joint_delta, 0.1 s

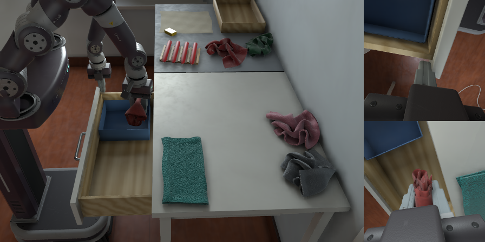R joints -16 42 -9 121 1 26 -64, 418 -82 236, 0 0 -100, 98 -18 -1, 28. L joints 13 27 54 119 0 -21 -102, 232 228 98, 1 0 -100, -100 -1 -1, 0. Torso joints 677. Base. Camera 507 -994 1015, 5 74 -67, 100 -5 2

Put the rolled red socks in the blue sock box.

R500499500501500499500499 L505500511508497488499500 B500500500
